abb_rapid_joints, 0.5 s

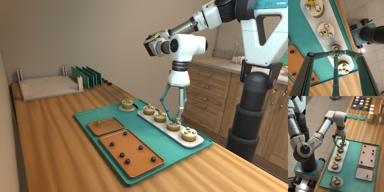R joints 49 44 -74 133 58 -98 -44, 394 -114 63, 1 0 -100, -59 81 0, 10, tips 0 -12 200, 10 6 200, -10 5 200. Torso joints 482. Base. Camera 901 370 414, -55 -76 -35, -82 57 4
MoveAbsJ [48.5,44.3,-74.4,132.8,58.1,-98.2,-44.2], vmax, fine, tool0;
g_MoveTo 10.4;
Set_thumb [0.0,-11.7,199.5];
Set_index [10.5,5.7,200.0];
Set_middle [-9.8,5.4,200.3];
Set_torso [481.6];
Set_base [0.0,0.0,0.0];

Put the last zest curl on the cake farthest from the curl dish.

MoveAbsJ [48.5,44.3,-74.5,132.9,58.1,-98.2,-44.1], vmax, fine, tool0;
g_MoveTo 21.1;
Set_thumb [0.0,-16.8,199.6];
Set_index [14.6,8.8,200.0];
Set_middle [-14.7,8.5,199.2];
Set_base [0.0,-0.1,0.0];
